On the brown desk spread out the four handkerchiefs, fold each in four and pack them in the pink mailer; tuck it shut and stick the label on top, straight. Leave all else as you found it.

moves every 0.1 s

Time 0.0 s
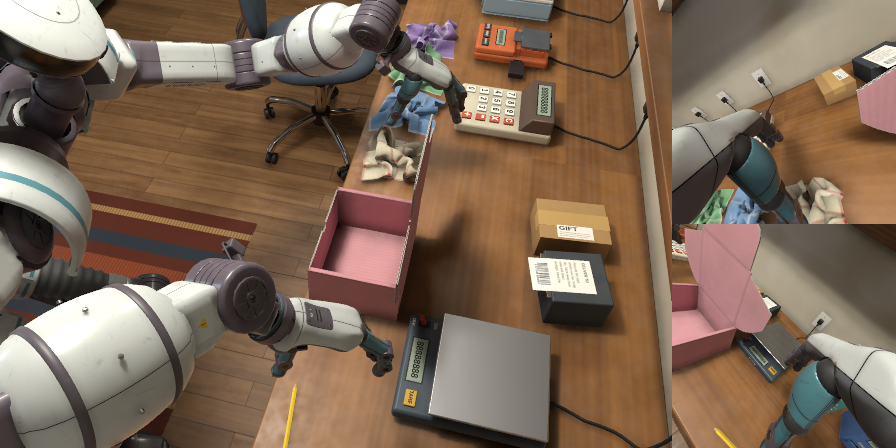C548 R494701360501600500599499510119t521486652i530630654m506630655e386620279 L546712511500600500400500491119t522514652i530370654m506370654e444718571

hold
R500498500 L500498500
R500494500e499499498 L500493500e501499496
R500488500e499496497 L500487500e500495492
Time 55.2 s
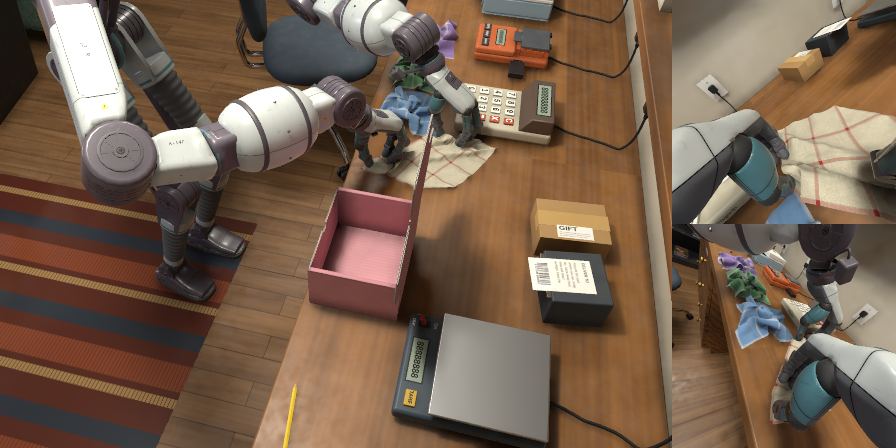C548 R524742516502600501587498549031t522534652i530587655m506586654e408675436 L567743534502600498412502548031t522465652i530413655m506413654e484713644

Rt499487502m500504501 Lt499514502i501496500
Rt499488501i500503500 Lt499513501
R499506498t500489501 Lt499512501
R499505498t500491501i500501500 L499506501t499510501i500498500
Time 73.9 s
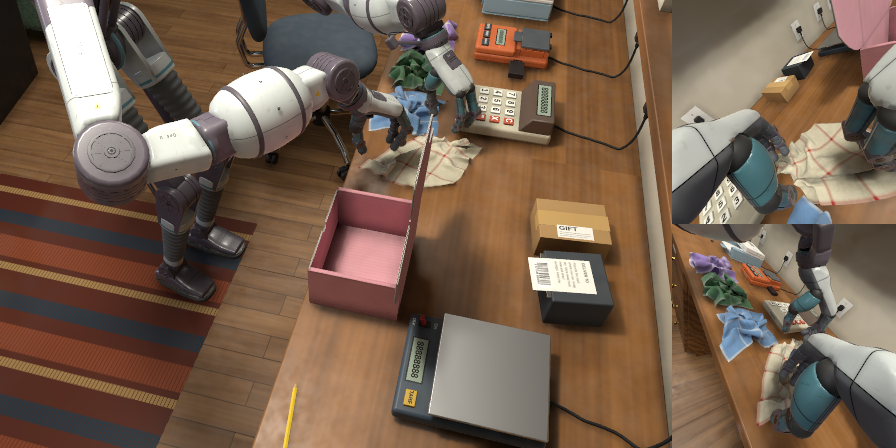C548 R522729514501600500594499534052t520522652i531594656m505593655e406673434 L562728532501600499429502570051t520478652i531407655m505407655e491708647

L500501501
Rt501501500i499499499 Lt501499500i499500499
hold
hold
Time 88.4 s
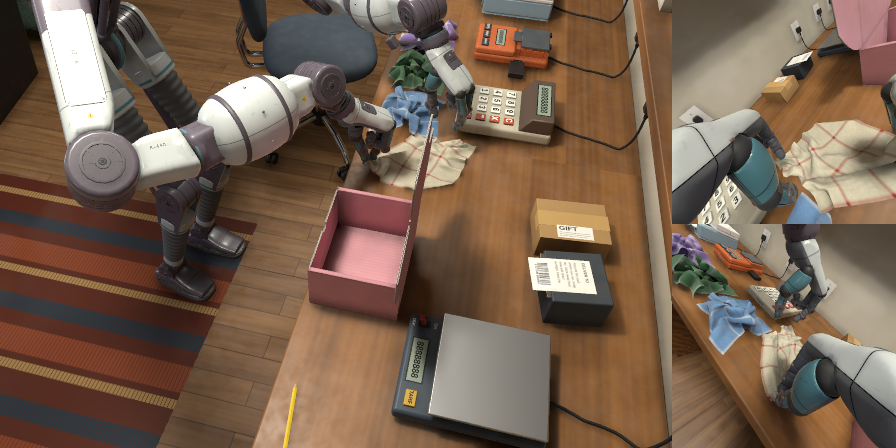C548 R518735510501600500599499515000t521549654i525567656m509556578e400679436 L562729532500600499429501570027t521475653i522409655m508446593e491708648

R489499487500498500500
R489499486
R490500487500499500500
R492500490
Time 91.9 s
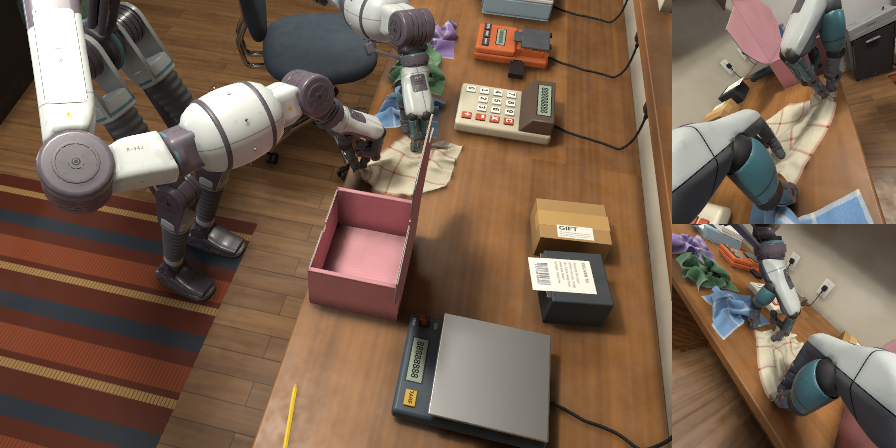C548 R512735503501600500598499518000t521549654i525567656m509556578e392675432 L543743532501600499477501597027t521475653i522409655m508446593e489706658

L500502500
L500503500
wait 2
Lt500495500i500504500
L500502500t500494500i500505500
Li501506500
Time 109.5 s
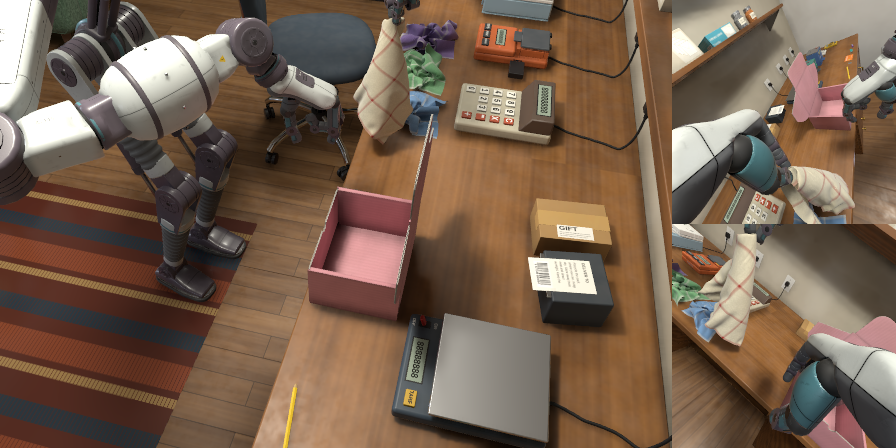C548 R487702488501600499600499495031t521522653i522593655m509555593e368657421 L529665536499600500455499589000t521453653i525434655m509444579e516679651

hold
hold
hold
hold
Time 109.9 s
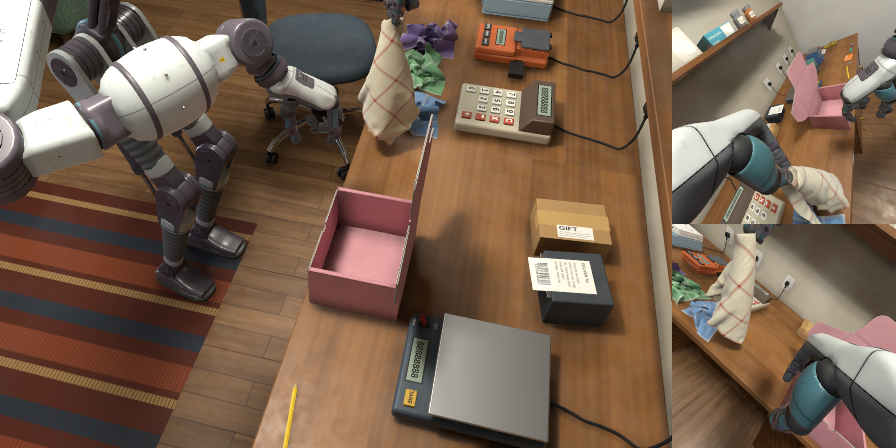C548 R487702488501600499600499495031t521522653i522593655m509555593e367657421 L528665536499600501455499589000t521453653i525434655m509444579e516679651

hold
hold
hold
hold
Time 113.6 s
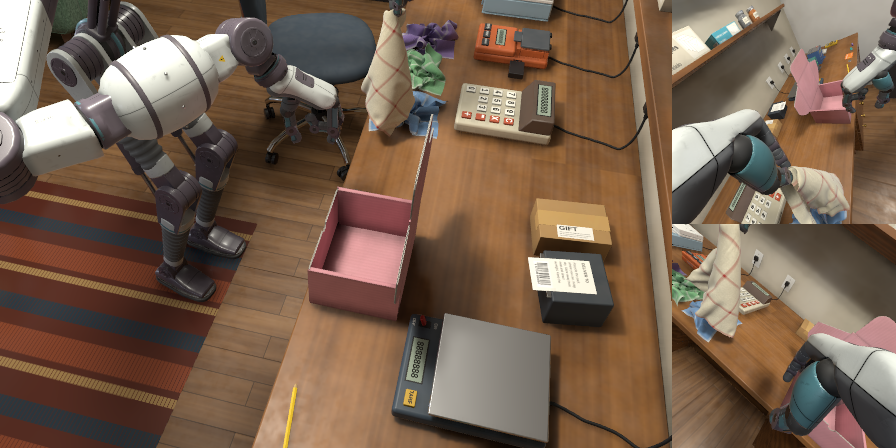C548 R487702488501600499600499495031t521522653i522593655m509555593e368657421 L530666546500600499455501589000t521453653i525434655m509444579e513679661

L511514485500503500500
L514519478500504500500
L515521476500504500500
L514521478500504500500
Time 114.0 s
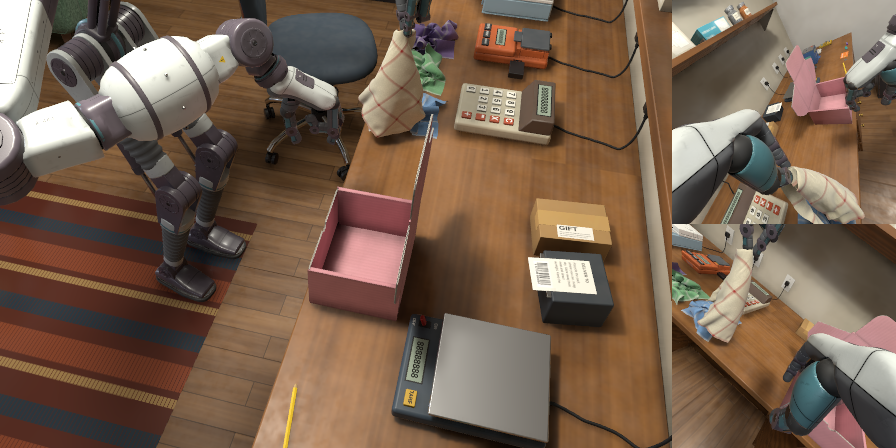C548 R487702488501600499600499495031t521522653i522593655m509555593e368657421 L536674537500600500460500592000t521453653i525434655m509444579e513681656

L512519479500504500500
L510519480500504500500
L510519480499504499500
L510519481499504499500
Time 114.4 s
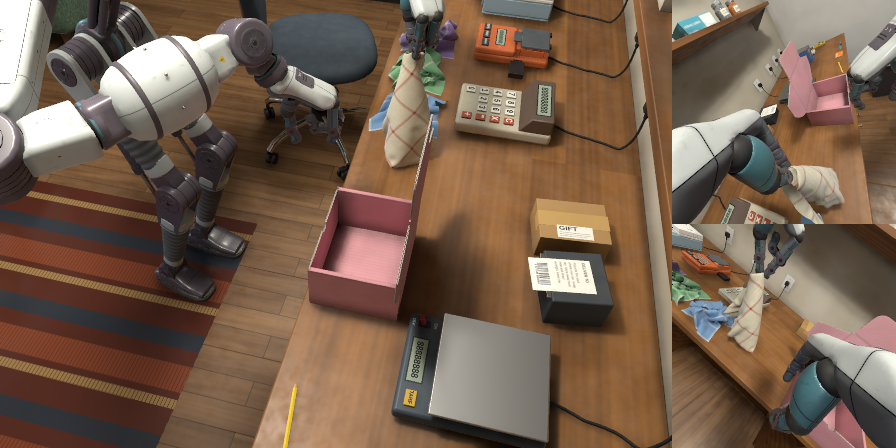C548 R487702488501600499600499495031t521522653i522593655m509555593e368657421 L540682528500600500466500594000t521453653i525434655m509444579e512684650

L510519481500504499500
L509520481500504500500
L509520481500504500500
L509520481499504500500
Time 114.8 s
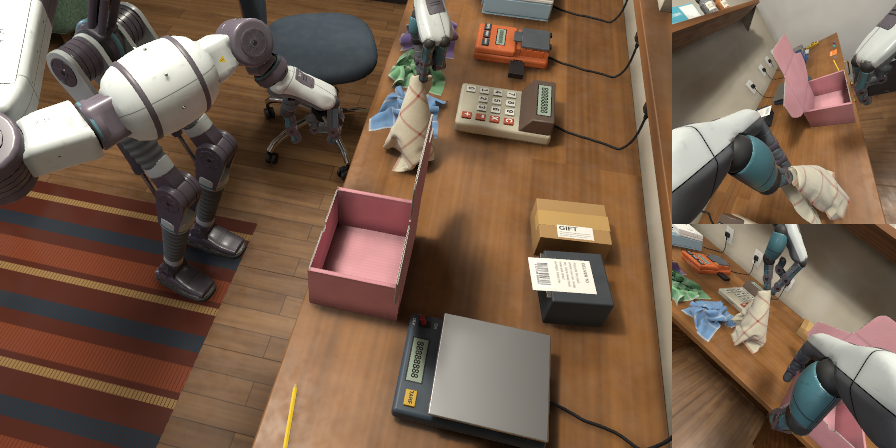C548 R487702488501600499600499495031t521522653i522593655m509555593e368657421 L544691520500600500472500596000t521453653i525434655m509444579e512686644

L509519481499504499500
L509520481499504499500
L509520481500504500500
L510520481500505500500
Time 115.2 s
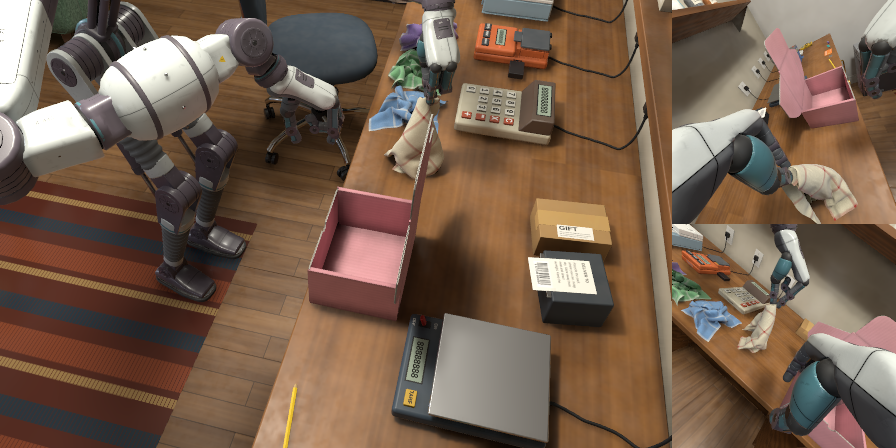C548 R487702488501600499600499495031t521522653i522593655m509555593e368657421 L548699512500600500478500598000t521453653i525434655m509444579e512688638

L510519481500506500500
L510519481499506499500
L510519481499506499500
L510520481500506500500
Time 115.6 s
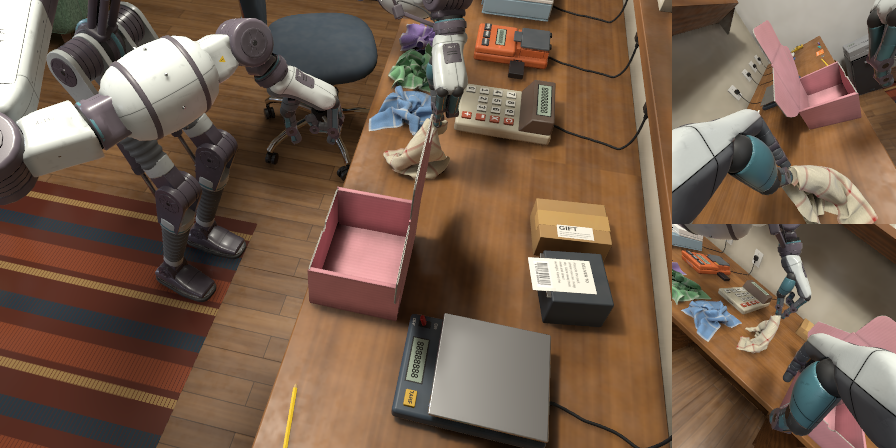C548 R487702488501600499600499495031t521522653i522593655m509555593e368657421 L552707504500600500487500599000t521453653i525434655m509444579e512688630

L510519481500506500500
L509520481499506499500
L509520481499507499500
L510519481500507500500
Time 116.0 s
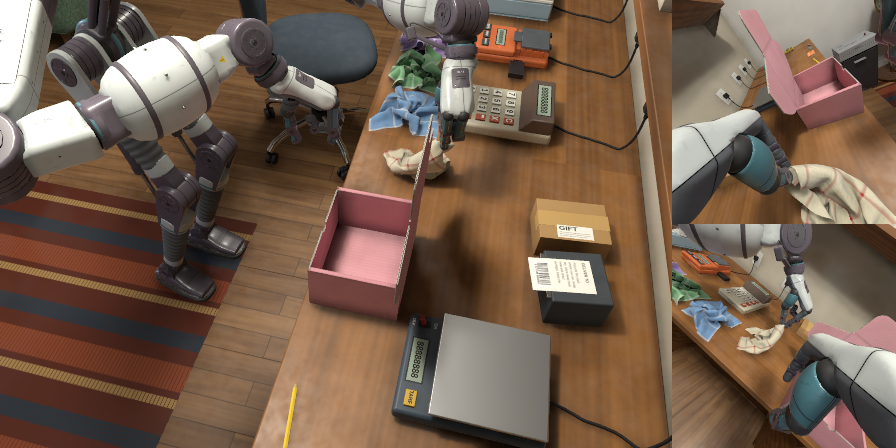C548 R487702488501600499600499495031t521522653i522593655m509555593e368657421 L556716495500600500497500600000t521453653i525434655m509444579e512688622

L511518481500506500500
L510519481500506499500
L510520481500506499500
L510518481499505500500
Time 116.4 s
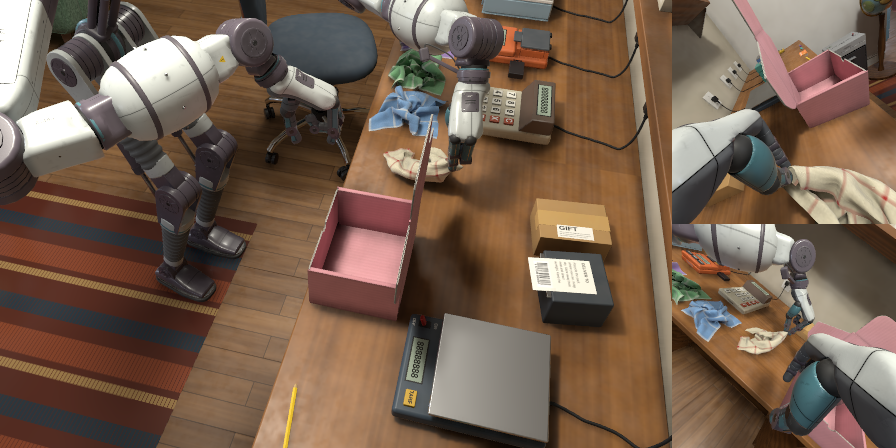C548 R487702488501600499600499495031t521522653i522593655m509555593e368657421 L560724487500600500506500600000t521453653i525434655m509444579e512686612

L510518480499504500500
L510518480500504499500
L511518480500504499500
L512517480500503499500
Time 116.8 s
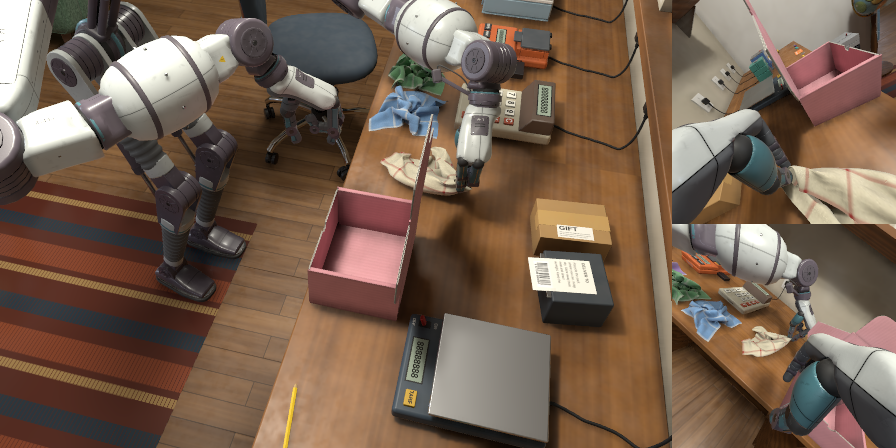C548 R487702488501600499600499495031t521522653i522593655m509555593e368657421 L565731479500600500512500599000t521453653i525434655m509444579e511683600

L511518480500503500500
L510515482500503499500
L508513484499503499500
L506509489499502499500
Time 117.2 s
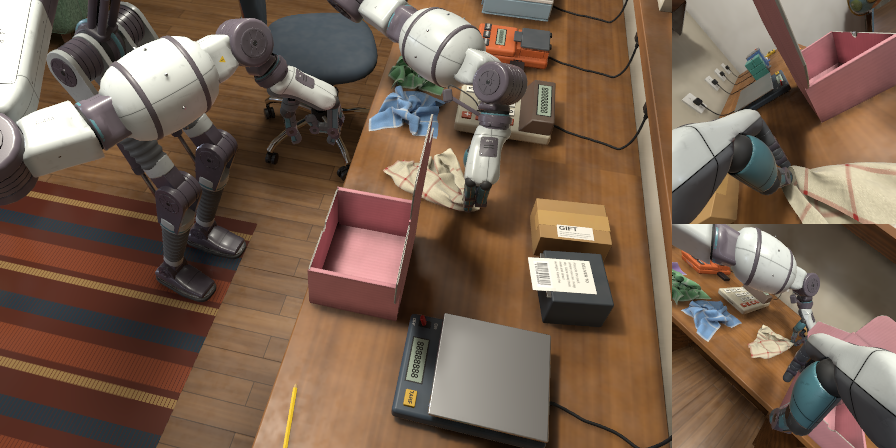C548 R487702488501600499600499495031t521522653i522593655m509555593e368657421 L569738471500600499516501599000t521453653i525434655m509444579e509678587

L504505494
L501503497500501499500
hold
L500500500500500500500
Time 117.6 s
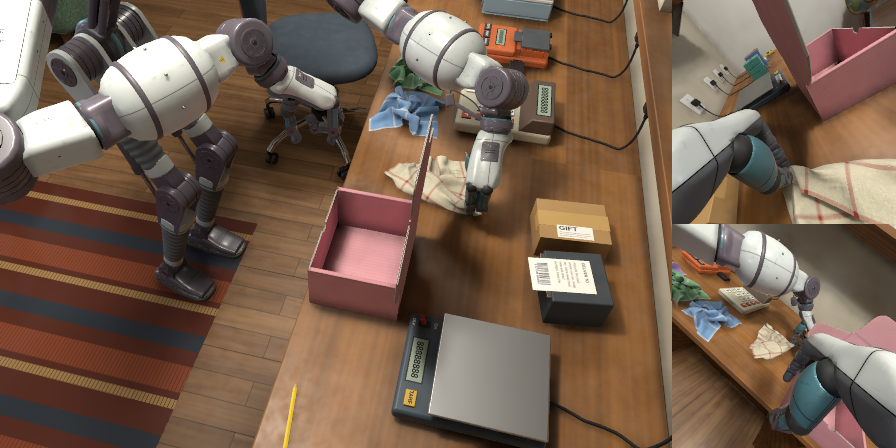C548 R487702488501600499600499495031t521522653i522593655m509555593e368657421 L569739470500600499517500599000t521453653i525434655m509444579e509676583

hold
hold
hold
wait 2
R503501501500499500500t500503500i500497500
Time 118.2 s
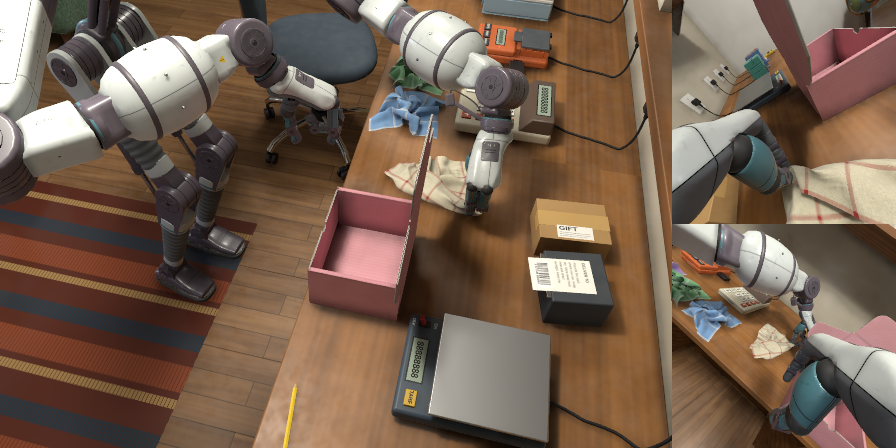C548 R487702488501600499600499495031t521522653i522593655m509555593e368657421 L569739470500600499517501599000t521453653i525434655m509444579e509676584

R508502504500497500500i500496500 L501499500500501500500
R515503507501496501500t500501500i500498500 L501499501500502500500
R522505510501495501500t500501500i500498500 L502498502500503500500
R527508512500493500500t500501500i500499500e528511506 L502499503501504500500
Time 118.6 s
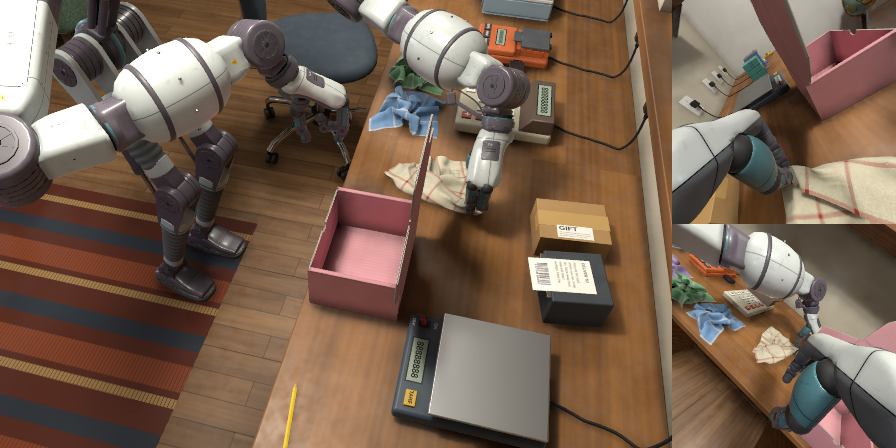C548 R493704491500600500600500500027t521525653i522590655m509555593e374660422 L570738471500600499519501598000t521453653i525434655m509444579e509675583

R530510513500492500500i500500499e530511507 L503498504501504500500
R530511513500491500500i500501500e529511508 L503497504500504500500
R529513513500491500500e528512509 L503498505500504501500
R528514513500492499500e526511510 L504498506500505501500
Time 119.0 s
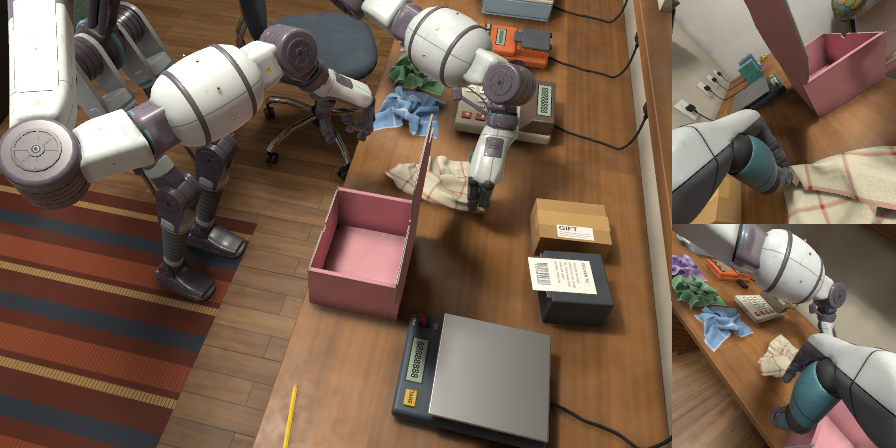C548 R506708496499600500599501513027t522525653i522591655m509555593e387665425 L571737472500600500525500597000t521453653i525434655m509444579e510673582

R528515513501492499500 L504497507500505500500
R527516512501492499500i500499500 L505496507500505500500
R526519512500493499500 L505497508500506500500
R526520511500493499500 L506497509500506500500
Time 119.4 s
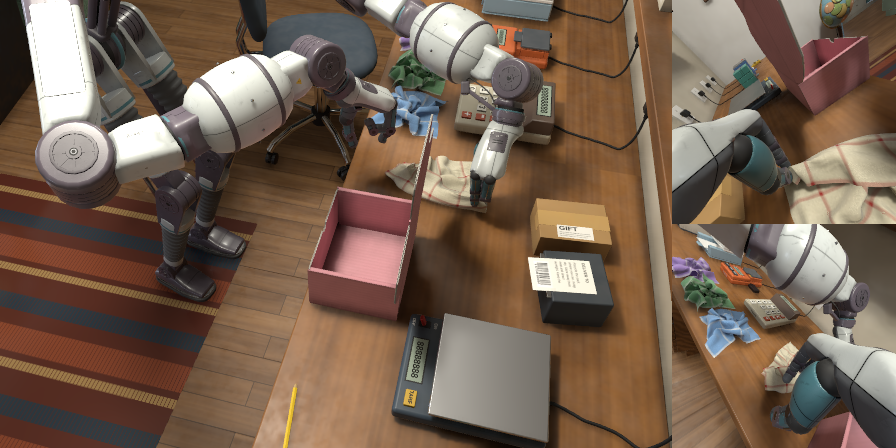C548 R517715501499600500597500524027t522525653i522590655m509555593e397669430 L573736475500600500533500594000t521453653i525434655m509444579e511670581

R525521510500493499500 L506497510501506500500
R521521509500494499500 L507497510501505500500
R517519508500495499500 L506497509500504500500
R512514505500496499500 L504499508500503501500
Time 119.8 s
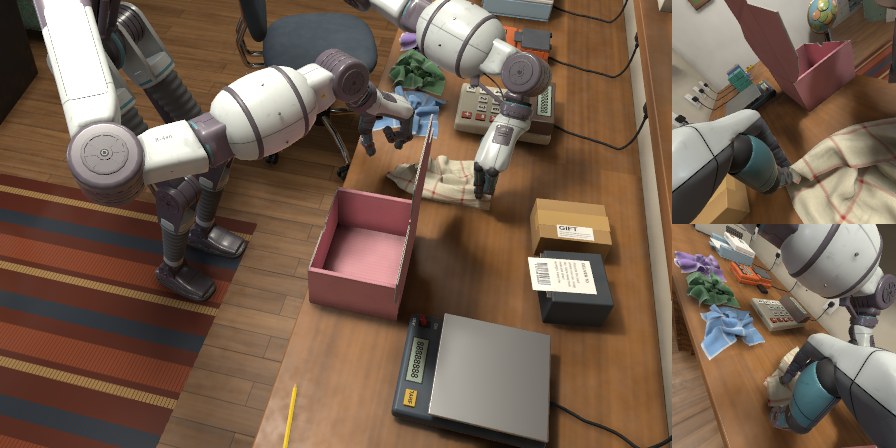C548 R527724505500600500595500533027t522525653i522590655m509555593e405674435 L576735479500600500540500592000t520453653i525434655m509444579e513667580

R508509503500497499500 L502499505t502487496
R504504502 L501499501501501500500
hold
hold
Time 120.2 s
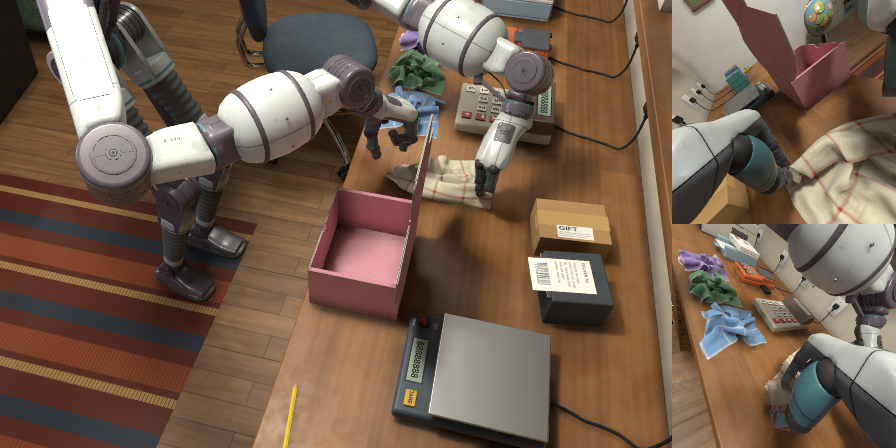C548 R529726506501600500594499535027t522525653i522590655m509555593e407675436 L576735481500600501542500591000t520453653i525434655m509444579e513665579

hold
R500500500500502500500t500502500i500498500
R501500500500504500500t500501500i500499500
R502500501500507500500t500504499i500496499m500500499
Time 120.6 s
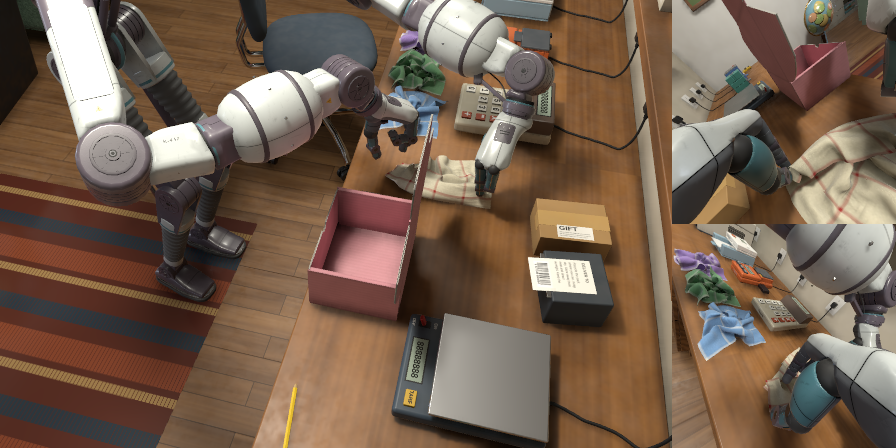C548 R529726506501600500595499533025t522526653i522589655m509555593e407675436 L577735481500600501542499591000t520453653i525434655m509444579e513665579

R503500502500510500500t500501500i500498500m500500501
R504501502500513500500i500499500e504507505
R505501502500515500500t500504500i501496500m500500499 L500500500499500500500
R505502502500516500500t500501500i500499500m499500500
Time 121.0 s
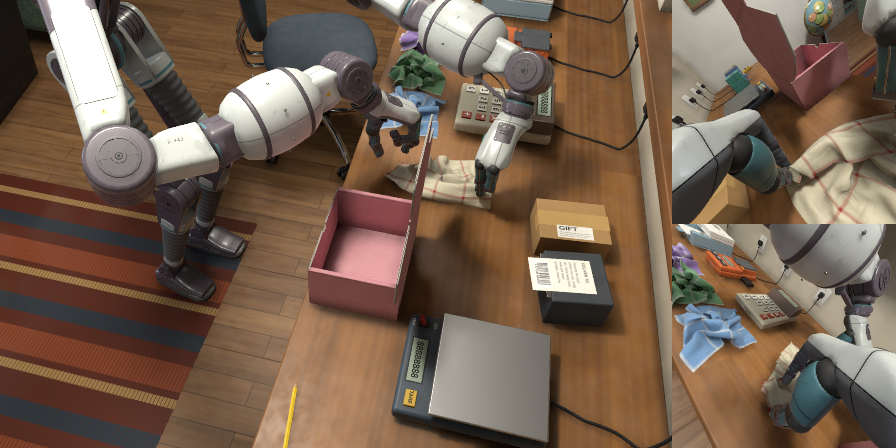C548 R531727506501600501599499515022t522528653i523587655m509554593e408678438 L576735481500600500542500591000t520453653i525434655m509444579e513666580

R506502503499516500500t500502500i500498500
R505503502499516500500i500501500m500500501
R506504502499516499500i500501500
R506505502499516499500 L500500500
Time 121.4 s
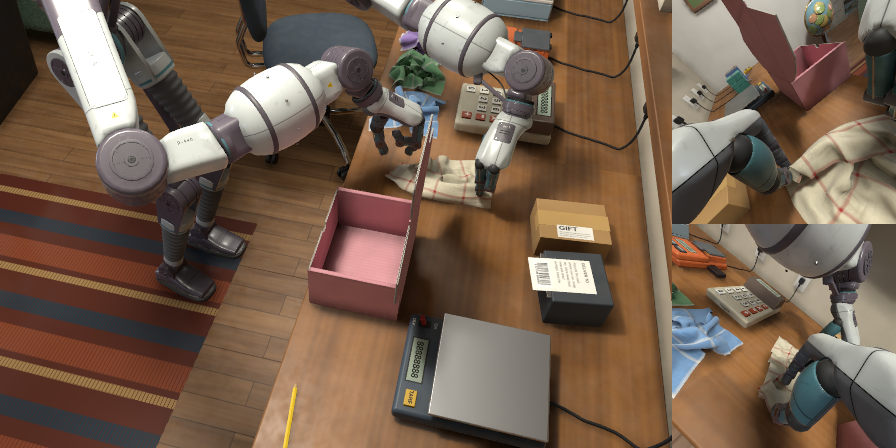C548 R533728507501600501600499491020t522530653i523586655m509554593e411684443 L577735481500600500542500591000t520453653i525434655m509444579e513666580

R506504502499516500500
R506505502499516500500e511509513
R506506502499515500500
R507507502499515500500
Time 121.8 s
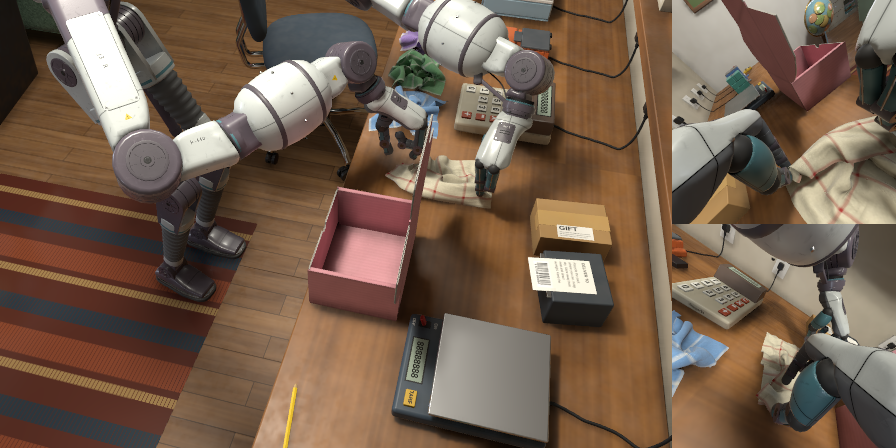C548 R536730508501600500595499469020t522530653i523586655m509554593e415688449 L577735481500600500542500591000t520453653i525434655m509444579e513666580

R507507502500516500500
R507509501499515500500
R507512501499514500500
R506517501499512500500
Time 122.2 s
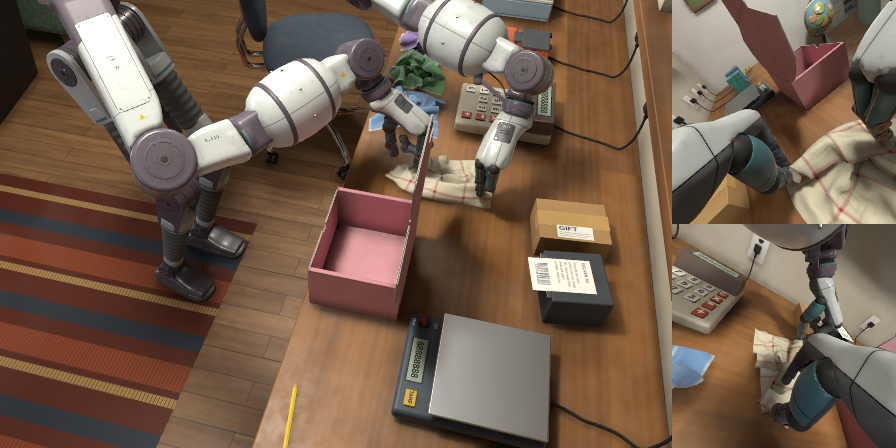C548 R539734508501600500586499448020t522530653i523586655m509554593e420694457 L577735481500600500542500591000t520453653i525434655m509444579e513666580

R505520501499509500500
R504516501499506500500e504505509
R503510500
R502504500500501500500
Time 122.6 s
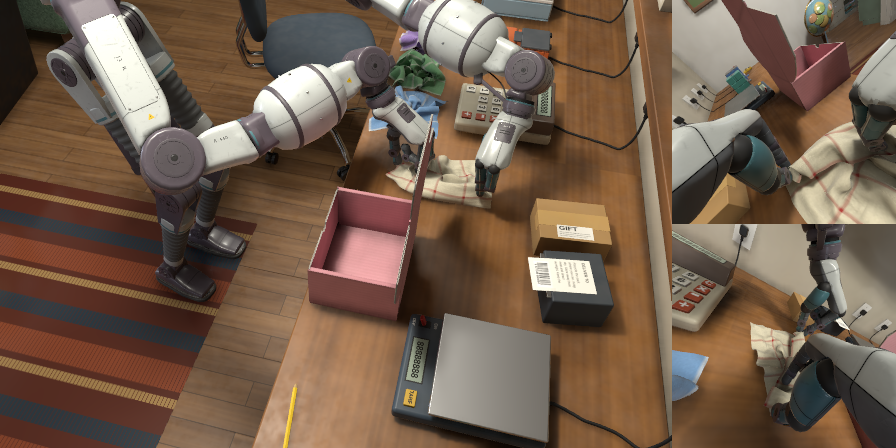C548 R541740508501600499580499440020t522530653i523586655m509554593e421696461 L577735481500600500542500591000t520453653i525434655m509444579e513666580

hold
hold
hold
Rt500503500i500497500
Rt499505500i500496500
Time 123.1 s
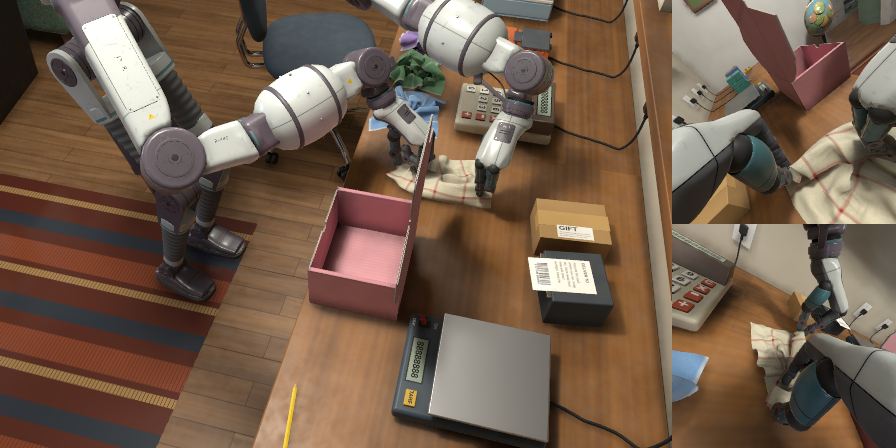C548 R541741508501600500580499440017t522532653i523585655m509554593e421696461 L577735481500600500542500591000t520453653i525434655m509444579e513666580

Ri500496500
Rt499504500i500495500
Rt500504500i500495500
Rt500504500i500495500
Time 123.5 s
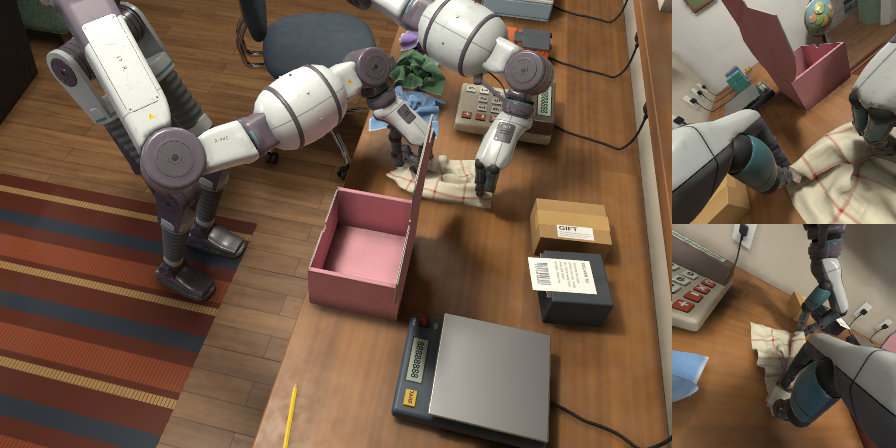C548 R541741508501600500580499440009t521537653i523579655m509554593e421696461 L577735481500600500542500591000t520453653i525434655m509444579e513666580

Rt500504500i500495500
Rt500504500i500495500
Rt500504500i501495500
Rt500504500i501495500
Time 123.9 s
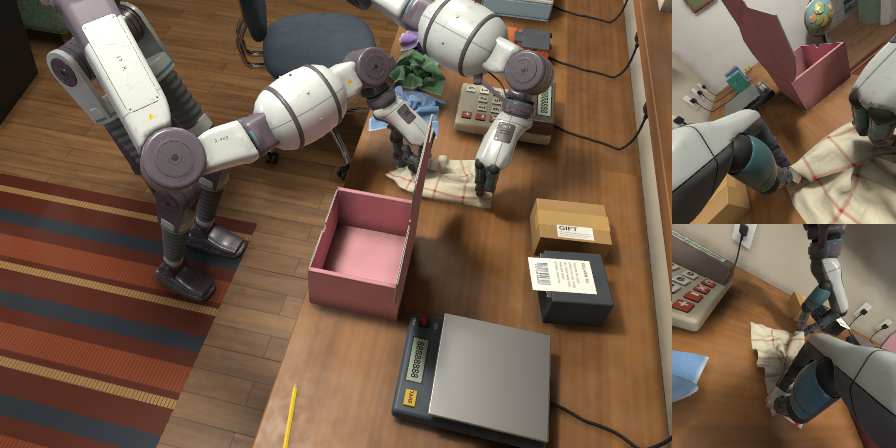C548 R541741508501600500580499440001t521542653i524573655m509554593e421696461 L577735481500600500542500591000t520453653i525434655m509444579e513666580

Rt500504500i501495500
Rt500504500i500495500
Rt500504500i500495500
Rt500504500i501495500
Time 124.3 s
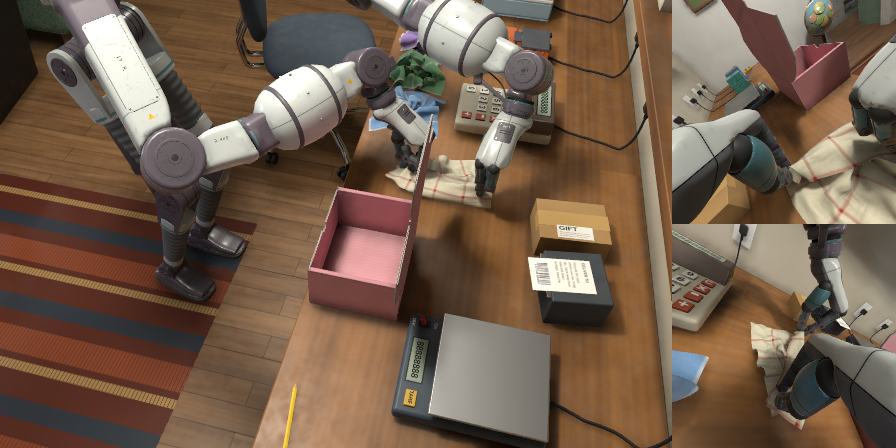C548 R541741508501600500580499440000t522547653i525568656m509554593e421696461 L577735481500600500542500591000t520453653i525434655m509444579e513666580

Rt500505500i501494499
Rt500505500i501494499
Rt500507499
Rt500508498i501492498m500500499
Rt501517494i502483494m500500496
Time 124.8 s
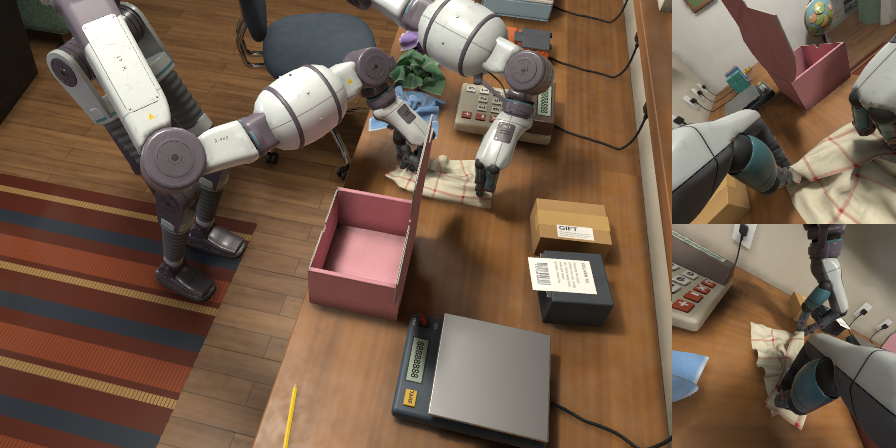C548 R541741508501600500580499440000t521547654i525566656m509554593e421696461 L577735481500600500542500591000t520453653i525434655m509444579e513666580

Rt502524491i504476490
Rt503525490i505474489m500500496
Rm500500496
Rt502524491m500500496
